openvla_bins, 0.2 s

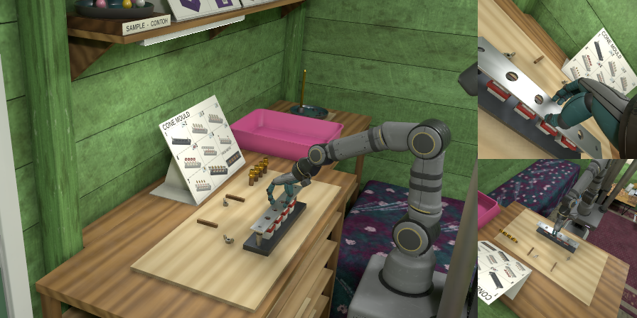R 126 135 1629, -8 91 40, -87 -26 42, 30, tips 12 21 105, 18 62 105, 4 65 106. Base. Camera 854, 5 -92 -39

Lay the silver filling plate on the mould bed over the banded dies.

128 132 130 127 128 128 48 128 128 128 128 128 128 128 128 128 128 128 128
